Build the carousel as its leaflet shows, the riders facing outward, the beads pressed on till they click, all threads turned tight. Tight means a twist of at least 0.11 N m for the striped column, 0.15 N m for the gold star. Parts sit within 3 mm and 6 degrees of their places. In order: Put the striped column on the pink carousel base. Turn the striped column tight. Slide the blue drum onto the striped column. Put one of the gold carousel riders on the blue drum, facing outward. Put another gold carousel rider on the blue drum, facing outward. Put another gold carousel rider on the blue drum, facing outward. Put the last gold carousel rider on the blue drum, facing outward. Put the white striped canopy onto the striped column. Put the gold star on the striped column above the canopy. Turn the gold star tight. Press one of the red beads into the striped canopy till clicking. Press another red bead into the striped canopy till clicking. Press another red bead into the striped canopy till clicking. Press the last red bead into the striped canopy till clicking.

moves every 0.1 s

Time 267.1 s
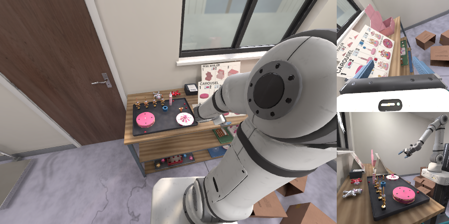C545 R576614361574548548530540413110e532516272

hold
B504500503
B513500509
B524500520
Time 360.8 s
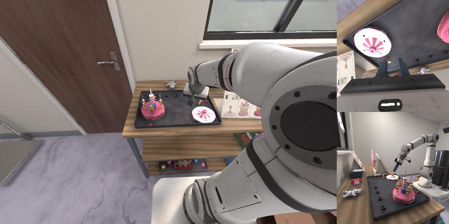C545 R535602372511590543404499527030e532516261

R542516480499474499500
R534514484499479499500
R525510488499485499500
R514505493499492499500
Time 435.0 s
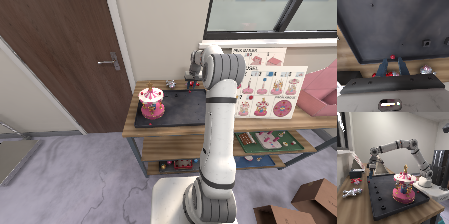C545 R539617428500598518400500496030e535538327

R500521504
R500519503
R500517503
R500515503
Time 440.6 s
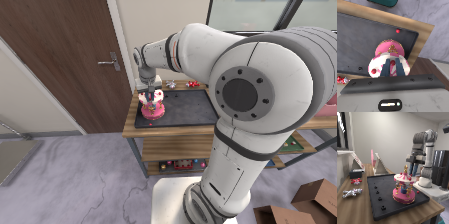C545 R472593366493598518406500465014e523517278

hold
R500504500
R500501500
R500498500
R500496500
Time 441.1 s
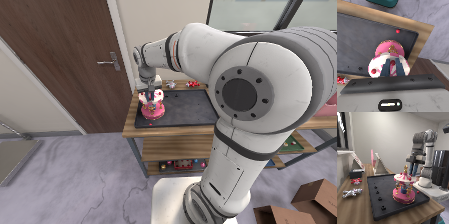C545 R472593366494598517406500465014e523517278

hold
hold
hold
R501502500
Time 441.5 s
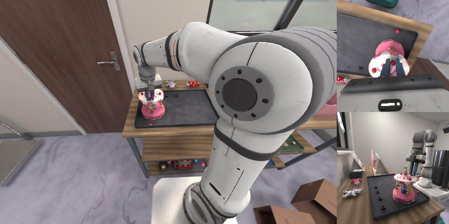C545 R472592366494598517406500465014e523517278

R501504500
hold
R500501500
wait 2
R500501500500500500510
R500501500500500500508
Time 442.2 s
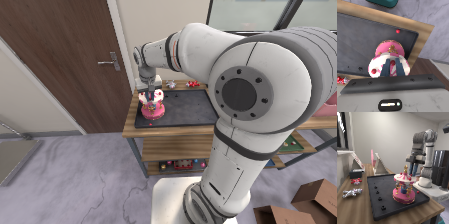C545 R472593366494598518406500465014e523517278

hold
hold
hold
R500499500
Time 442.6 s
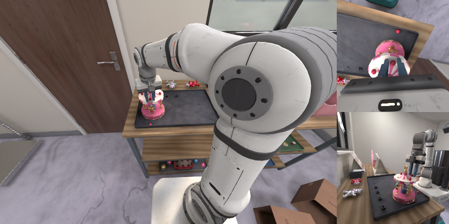C545 R472593366494598517406500465022e523517278

hold
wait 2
R501489497500500500508
R502479493500501499500
R500483483500503500500
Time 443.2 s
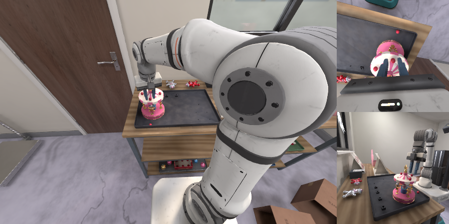C545 R473588364494598518406501466030e524517276

R498498474500506500500
R496521468500511500500
R496538468501514500500
R496552475501515501500
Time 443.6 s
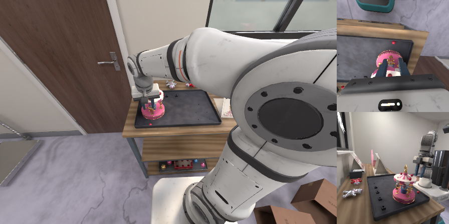C545 R471598352497598519402500481030e527516270

R498554485501514501500
R499545493500511500500
R500532496500507500500
R500516497
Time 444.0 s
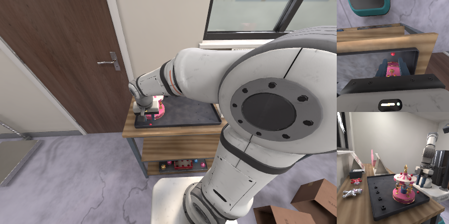C545 R470614349499598520400500495030e525516273

R500506498500501501500
hold
hold
hold
R500507502
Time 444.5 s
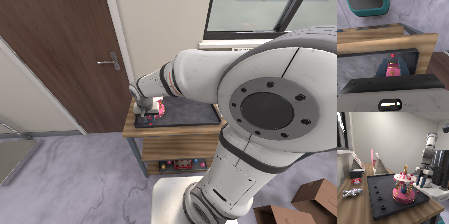C545 R470615349498598520400499495030e524516273

R500515504
R500520505
R499519505
R500517503
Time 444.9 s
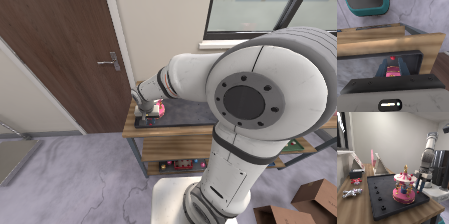C545 R470622351498598520400499495030e521517277

R500515503
R500509502501501500500
hold
hold
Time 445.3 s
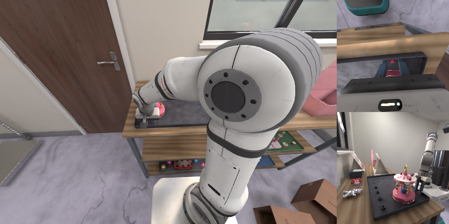C545 R470626352498598520400499496030e520518279

hold
hold
R500500500500500500469
hold
hold
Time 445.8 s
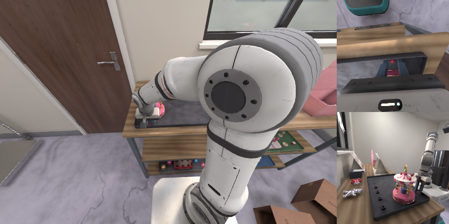C545 R470626352498598520400499496022e520518279

hold
hold
hold
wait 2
R500491500
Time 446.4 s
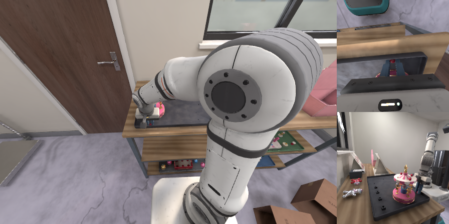C545 R470626352498598520400499496015e520518279

R499481500
R496467500500501500500
R491457500500503500500
R484447500500506500500
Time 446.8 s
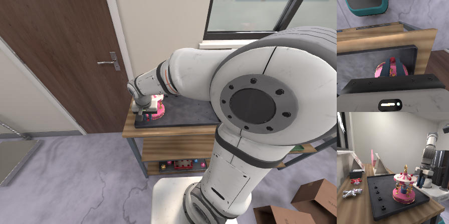C545 R468611352499598521400499498015e523517275

R479442501499508500500
R476442508499510500500
R477444516500511500500
R481454532500512500500
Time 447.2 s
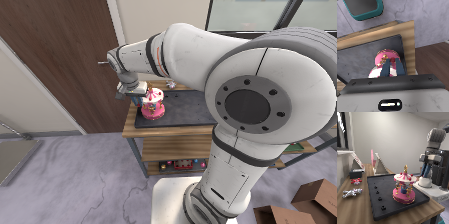C545 R459588356502598520401499512015e521517275

R486465546500512500500
R493481559500512500500
R499492563500511500500
R509501563500510500500
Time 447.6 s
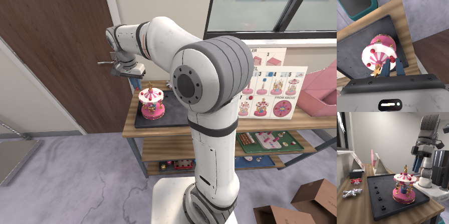C545 R457581378504598519404499528015e511521290

R518506558501510500500
R531510541501510500500
R538513523501509500500
R532516509501506499500
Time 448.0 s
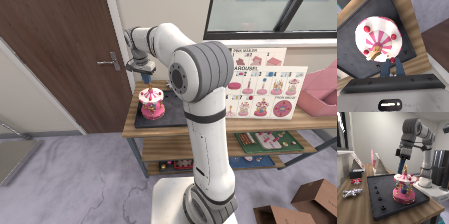C545 R469585393507598518408499540015e510525301

R520516503501503499500
R508512500
R503505500500501500500
hold
